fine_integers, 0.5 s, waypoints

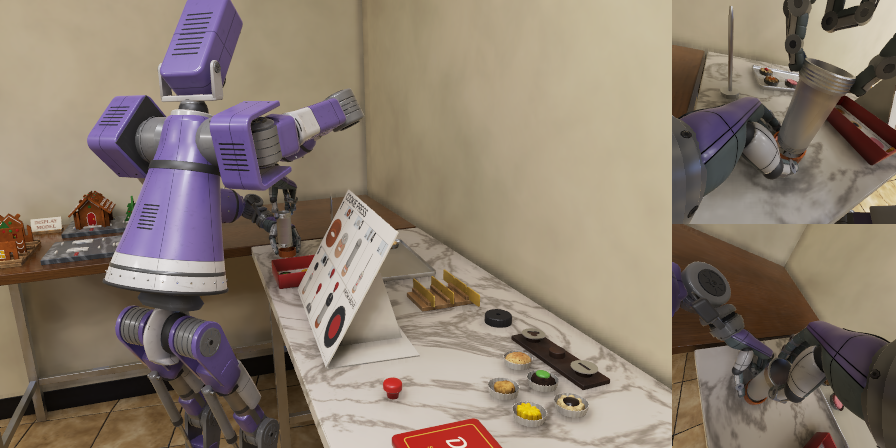R 428 9 142, 0 0 -100, 99 -10 0, 44, tips 16 16 125, 24 75 126, 6 75 126, -10 43 57. L 432 12 14, -63 -43 -65, -56 83 0, 29, tips 16 -19 124, 15 -83 125, 6 -44 70, -10 -41 61. Base. Camera -997 -921 559, 85 45 -26, 45 -89 -4
42765,943,14167,23310,21056,-23,4426,1565,1609,12477,2356,7534,12583,623,7536,12556,-990,4257,5688,43233,1220,1422,6709,-21929,3087,2924,1556,-1893,12411,1546,-8256,12513,609,-4378,6964,-1008,-4058,6129,0,0,0

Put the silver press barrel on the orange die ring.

42708,686,12513,23310,21055,-18,2881,1655,3259,12147,2292,6726,12432,610,6759,12322,-987,4126,5984,43244,1187,1453,6710,-21927,3085,1717,1527,-2587,12352,1587,-6725,12446,611,-4382,6375,-1009,-4187,5639,-11,-17,-1
